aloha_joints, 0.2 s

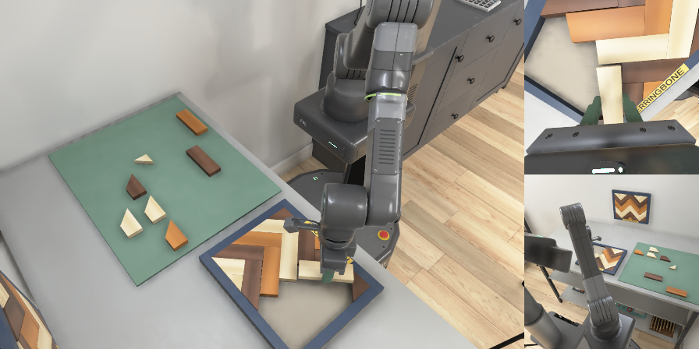R joints -45 52 77 0 51 89, 500 350 55, 0 0 -100, -69 -72 0, 38. Torso joints 460. Base. Camera 889 605 855, -42 -52 -74, -78 63 0
[-0.788, 0.908, 1.341, 0.000, 0.892, 1.553, 0.35, 0.460, 0.000, 0.000, 0.000]

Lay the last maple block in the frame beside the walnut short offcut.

[-0.787, 0.912, 1.344, 0.000, 0.885, 1.552, 0.27, 0.460, 0.000, 0.000, 0.000]
